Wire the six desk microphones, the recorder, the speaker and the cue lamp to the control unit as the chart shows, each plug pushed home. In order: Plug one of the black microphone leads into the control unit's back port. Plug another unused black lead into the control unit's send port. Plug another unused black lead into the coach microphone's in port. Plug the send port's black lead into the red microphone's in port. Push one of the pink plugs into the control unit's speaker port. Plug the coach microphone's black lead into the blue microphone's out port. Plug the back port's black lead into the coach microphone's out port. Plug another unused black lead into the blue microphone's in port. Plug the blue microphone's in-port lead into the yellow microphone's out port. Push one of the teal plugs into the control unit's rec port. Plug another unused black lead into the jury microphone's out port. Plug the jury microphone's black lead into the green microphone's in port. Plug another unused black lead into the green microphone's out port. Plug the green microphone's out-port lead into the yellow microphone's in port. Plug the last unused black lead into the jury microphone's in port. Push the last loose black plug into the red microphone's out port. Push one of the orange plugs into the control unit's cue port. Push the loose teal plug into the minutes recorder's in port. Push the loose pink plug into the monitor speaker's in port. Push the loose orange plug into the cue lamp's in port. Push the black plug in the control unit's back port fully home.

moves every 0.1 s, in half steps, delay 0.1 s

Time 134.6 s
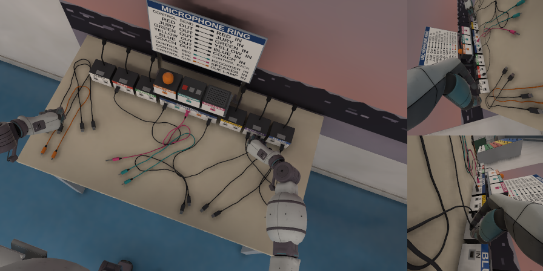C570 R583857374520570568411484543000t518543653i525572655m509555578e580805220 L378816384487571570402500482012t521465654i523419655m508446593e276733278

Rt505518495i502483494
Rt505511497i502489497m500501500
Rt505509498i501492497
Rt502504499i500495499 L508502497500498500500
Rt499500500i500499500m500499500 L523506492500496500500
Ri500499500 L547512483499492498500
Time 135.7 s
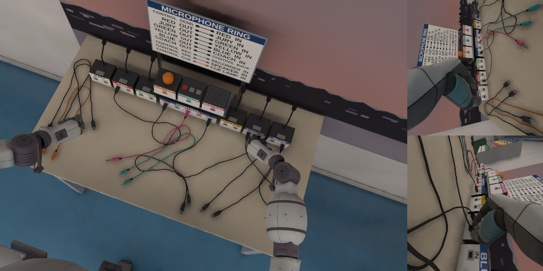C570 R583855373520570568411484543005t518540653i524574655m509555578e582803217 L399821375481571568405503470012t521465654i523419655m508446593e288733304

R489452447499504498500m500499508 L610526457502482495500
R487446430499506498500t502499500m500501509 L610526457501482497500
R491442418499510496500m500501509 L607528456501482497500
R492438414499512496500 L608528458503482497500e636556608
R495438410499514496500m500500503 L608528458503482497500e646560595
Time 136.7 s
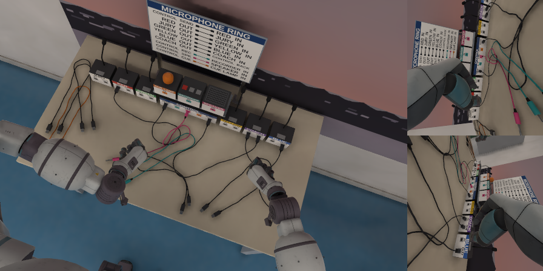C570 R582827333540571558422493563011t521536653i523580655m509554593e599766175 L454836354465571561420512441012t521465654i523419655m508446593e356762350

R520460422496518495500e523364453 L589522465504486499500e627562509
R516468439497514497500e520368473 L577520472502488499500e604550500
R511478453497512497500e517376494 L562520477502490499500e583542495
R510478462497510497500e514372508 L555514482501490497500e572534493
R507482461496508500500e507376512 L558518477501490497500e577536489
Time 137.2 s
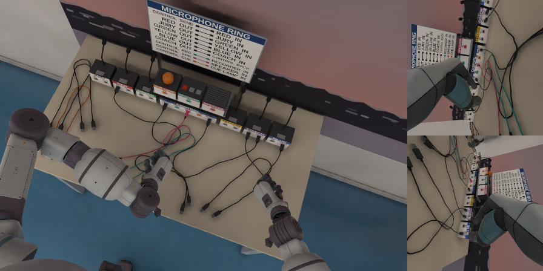C570 R587818316551570550431498573011t521536653i523580655m509554593e604733169 L474840346459570558428514432012t521465654i523419655m508446593e382775350

R506484464496508500500e502400510 L576520470503488497500e598546481
R512482470499508498500 L590526467503486497500e609550473
R508494480 L582538468504486499500e599550468
L564542477504490499500e576542468
L539548485501494497500e547536472
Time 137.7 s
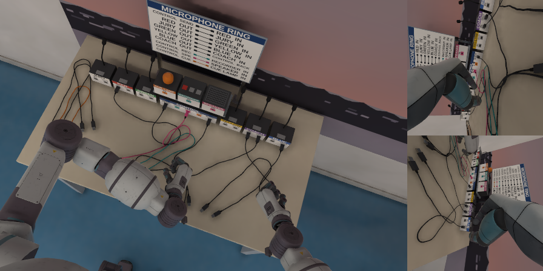C570 R589815309554570546435500576011t521536653i523580655m509554593e604718170 L493848339453570555437517424012t521465654i523419655m508446593e406787343

L521550492501496497500e526530478
L509542497
L508530497500498500500
L504516499
R502500499
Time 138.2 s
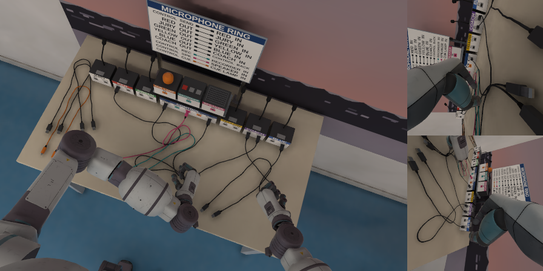C570 R589815309554570546435500576011t521536653i523580655m509554593e604718170 L497858337451569553440518422012t521465654i523419655m508446593e411792339

hold
L500500500
hold
hold
L489492504500504500500
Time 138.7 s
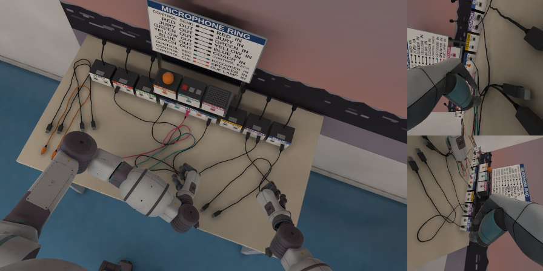C570 R589815309554570546435500576011t521536653i523580655m509554593e604718170 L497859337452570553440518422012t521465654i523419655m508446593e410792339

L474480512500506500500
L451466522498512501500e440462533
L432454529497516503500e418444543
L419444534497518503500e399432544
L415440536497520503500e388428537
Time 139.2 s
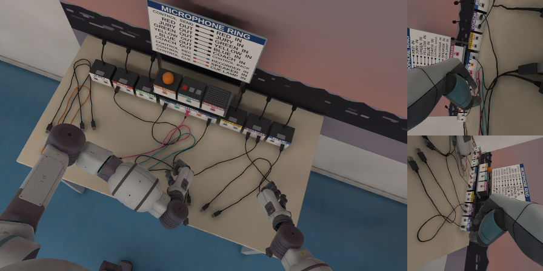C570 R589815309554570546435500576011t521536653i523580655m509554593e604718170 L487851341456570557432516428012t521465654i523419655m508446593e394782347

L411440537495520504500e379424530
L409446536496518506500e375422520
L406452539498518505500e371424509
L404460540497516503500e364426497
L399470539497516503500e360430483
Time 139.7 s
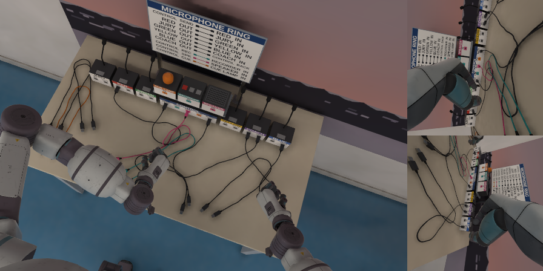C570 R589815309554570546435500576011t521536653i523580655m509554593e604718170 L464837351465570562420512441012t521465654i523419655m508446593e361762351

L397472540497516503500e357430470
L396476541497514503500e356434457
L395478539497514503500e357436442
L396476541498514505500e359438428
L396476541498516505500e362442414
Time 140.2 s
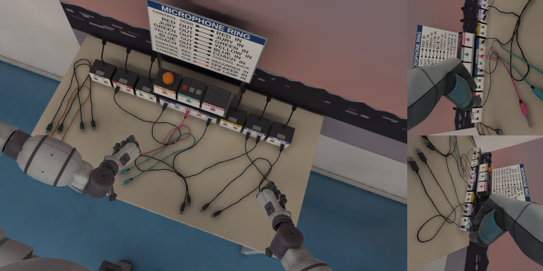C570 R589815309554570546435499576011t521536653i523580655m509554593e604717170 L438830361472570565412508453012t521465654i523419655m508446593e324745339

L395478539497516503500e369448403
L396476541499514503500e378454396
L396476541499514503500e388462386
L396476541497514503500e398470380
L395478539497516503500e412482377
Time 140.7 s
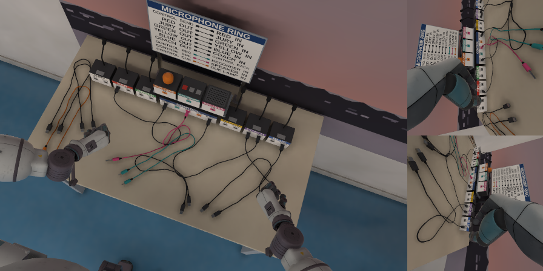C570 R589815309554570546435499576011t521536653i523580655m509554593e604717170 L411824371479570568406505465012t521465654i523419655m508446593e293734311

L396474541500516504500e424488379
L396476541500514504500
L399478539497514503500
L414482534499512503500
L433484527499510503500
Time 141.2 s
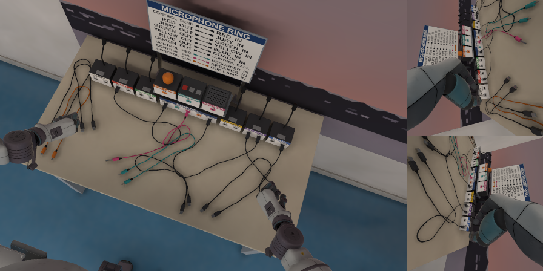C570 R589815309554570546435500576011t521536653i523580655m509554593e604718170 L385818381486571569402501478012t521465654i523419655m508446593e278733283

L459490517
L480494509500502500500
hold
hold
hold
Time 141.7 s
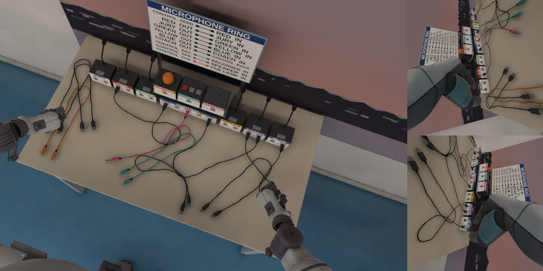C570 R589815309554570546435500576011t521536653i523580655m509554593e604718170 L378816384488571570402501482012t521465654i523419655m508446593e276732279

hold
Re502486510
hold
Re502476516
hold
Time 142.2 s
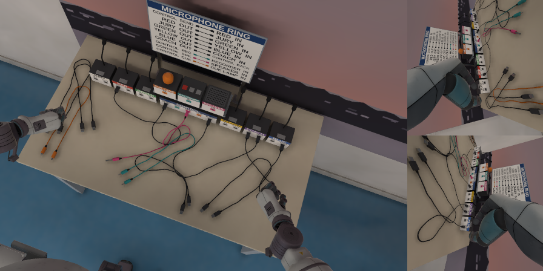C570 R589815309554570546435500576011t521536653i523580655m509554593e604715172 L378816384488570570402501482012t521465654i523419655m508446593e276732279

Re501470521
hold
R500500500e501472519
Re501472519
hold
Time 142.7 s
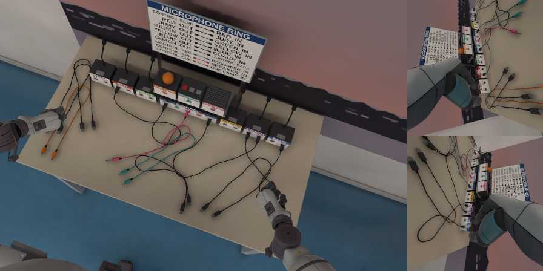C570 R589815309554570546435500576011t521536653i523580655m509554593e604708177 L378816384488570570402501482012t521465654i523419655m508446593e276732279

Re499478520
R500502500498498501500
R497504499498494501500
R495502498501486502500
R491508493501476502500
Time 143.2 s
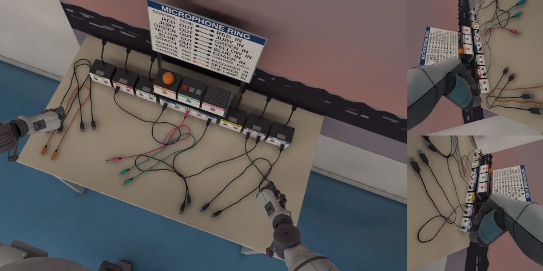C570 R588815309552571548432500573011t521536653i523580655m509554593e604705178 L378816384488570570402501482012t521465654i523419655m508446593e276733279

R488512490501468502500
R483516489499464503500
R484516491500462504500
R485516493500460504500
R485516493499460503500
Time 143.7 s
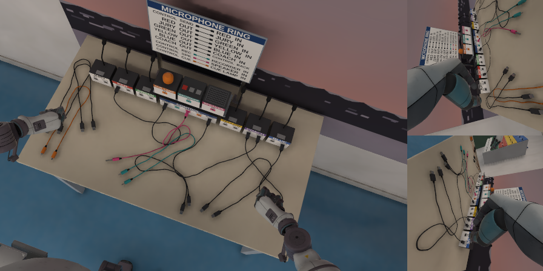C570 R583819307532572562412498548011t521536653i523580655m509554593e603715170 L378816384488570570402501482012t521465654i523419655m508446593e276733279

R485516493497460503500
R485516493497460503500
R485516493497460503500
R485516493499460503500
R486516492497462503500
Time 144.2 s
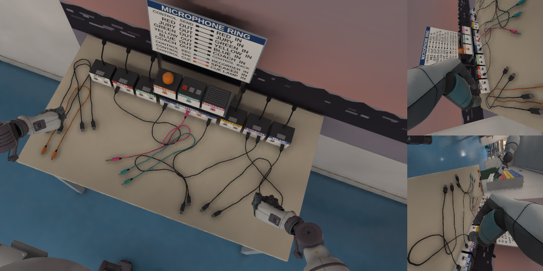C570 R578823306506573568401496514011t521536653i523580655m509554593e604728170 L378816384488571570402501482012t521465654i523419655m508446593e276733279

R487518494497462503500
R485516495497460503500
R484516497496460501500
R485516499496462501500
R483516500496462501500
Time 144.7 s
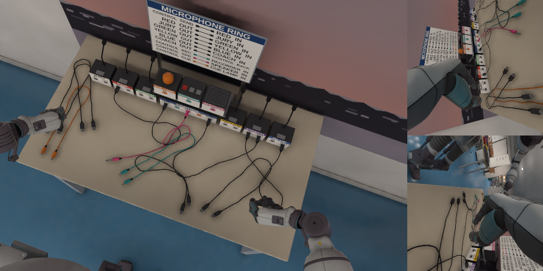C570 R573827304481574565402494479011t521536653i523580655m509554593e602752173 L378816384488570570402501482012t521465654i523419655m508446593e276733279

R482516498496460501500
R482516498496460501500
R483516500496460500500
R481516501496460500500
R481516501496460500500e492542560
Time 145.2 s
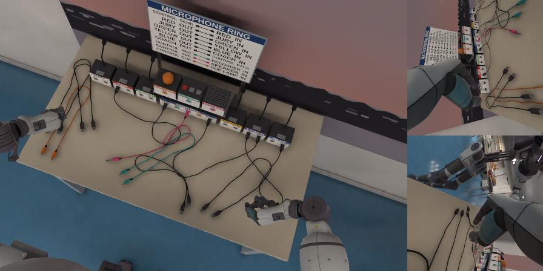C570 R568831302459575552416492446011t521536653i523580655m509554593e600770185 L378816384488570570402501482012t521465654i523419655m508446593e276733279

R481516501494462500500e495530562
R481514501496460500500e494530564
R479518501496460500500
R479516501496460500500
R479514501496460500500
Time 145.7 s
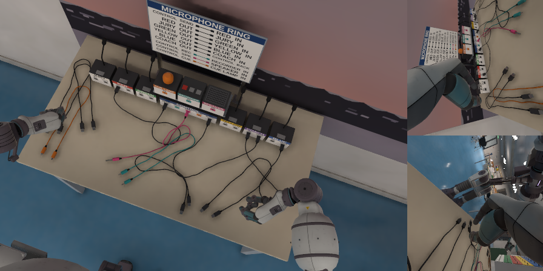C570 R562836301444576532440490420011t521536653i523580655m509554593e598779200 L378816384488570570402501482012t521465654i523419655m508446593e276733279

R477516502497460499500e496506563
R477516502497460497500e505486564
R479514501497460497500e506478564
R477516500495460498500e503480565
R475512503497460497500e502476563
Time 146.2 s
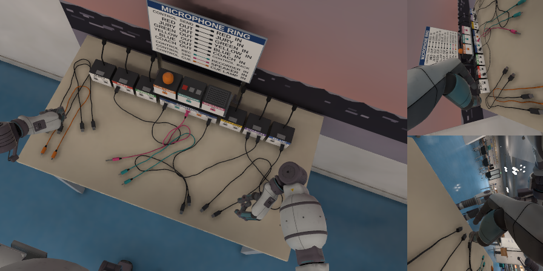C570 R556840300437577508472487405011t521536653i523580655m509554593e598777216 L378816384488570570402501482012t521465654i523419655m508446593e276733279

R477512500497460497500e501474561
R474514499497460497500e499476562
R475512501497462497500e497476561
R473510501499462496500e496472563
R472512500497460497500e496466565
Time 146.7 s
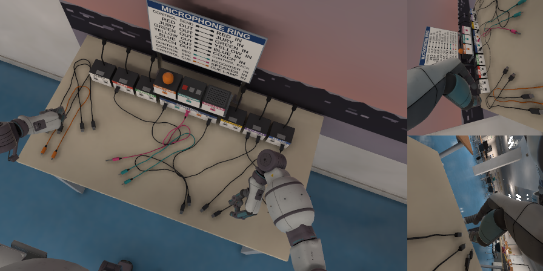C570 R550843299440578485506486401011t521536653i523580655m509554593e597770232 L378816384488570570402501482012t521465654i523419655m508446593e276732279

R472514500499460496500e494462566
R474518499499462496500e489468564
R476522498499466498500e486482554
R478536498499470498500e482496549
R480546497499476498500e481500547
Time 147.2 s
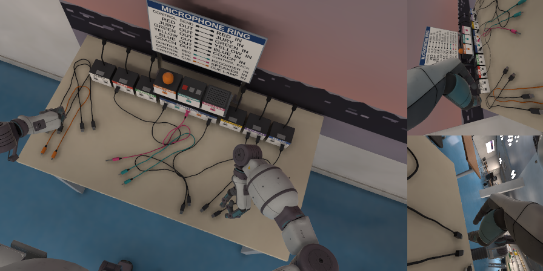C570 R544849298449579466538484409011t521536653i523580655m509554593e595764247 L378816384488571570402501482012t521465654i523419655m508446593e276733279

R483546500499480498500e482496543
R487542500499486498500e483496536
R491530499501490497500e489496528
R496514500e495490517
Re498488511
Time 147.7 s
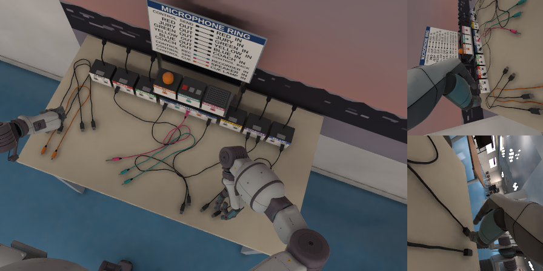C570 R541858297455579459548483414011t521536653i523580655m509554593e591763256 L378816384488571570402501482012t521465654i523419655m508446593e276733279

R501498502
hold
hold
R500500500
hold
R496502501e499494509
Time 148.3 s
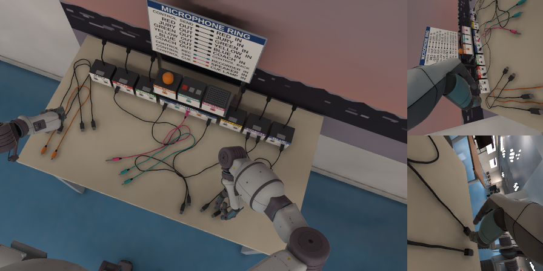C570 R541858297455580460548484414011t521536653i523580655m509554593e591762256 L378816384488570570402501482012t521465654i523419655m508446593e276732279

R494504502e497490514
R492506503e497488514
R494508502e497488514
R498510501e497490514
R501510502e496490512
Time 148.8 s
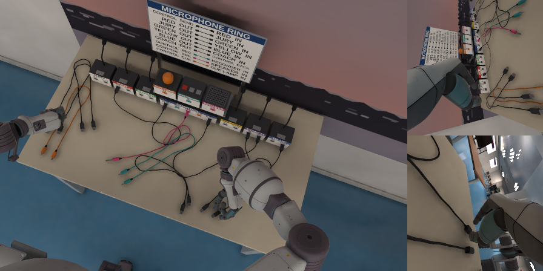C570 R540860298455580460548483414011t521536653i523580655m509554593e590759260 L378816384488571570402501482012t521465654i523419655m508446593e276733279

R501510502e496488512
R500510500e496490512
R500510500e496496508
R500506500
R499508498
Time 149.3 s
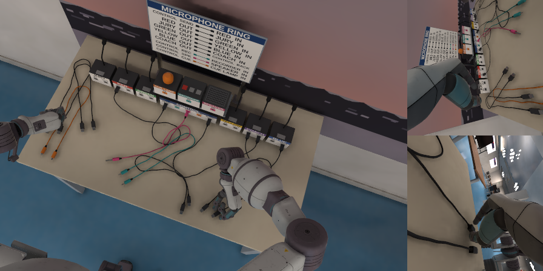C570 R540862298455580460548484414011t521536653i523580655m509554593e589758262 L378816384488570570402501482012t521465654i523419655m508446593e276732279

hold
R500500500
Rt502499501
hold
Rt502499501
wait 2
R500508500t503499500
R500514500
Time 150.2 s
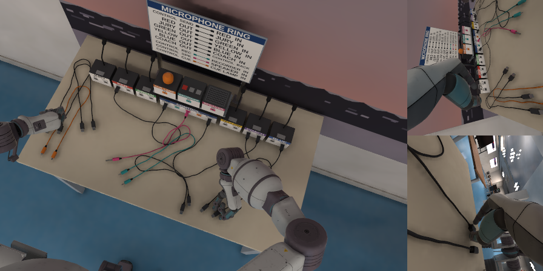C570 R540863298455580460548484414010t520536653i523580655m509554593e589758262 L378816384488570570402501482012t521465654i523419655m508446593e276732279

hold
Rt505497501
hold
Rt507496502
Rt505498501i500499500
R499510498t503502501i500496500
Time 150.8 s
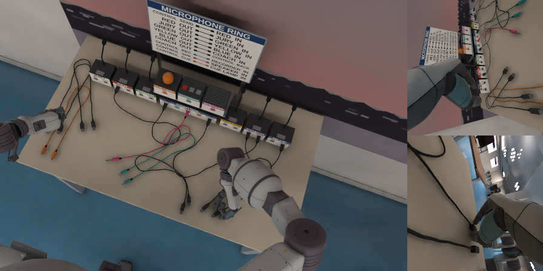C570 R540863298454580461548485414009t518538653i523580655m509554593e589758262 L378816384488571570402501482012t521465654i523419655m508446593e276732279

Rt503503500
R499510496t503503500i500496500
Rt504504500i500496500
Rt504503501i500496500
Rt505503501i501495500
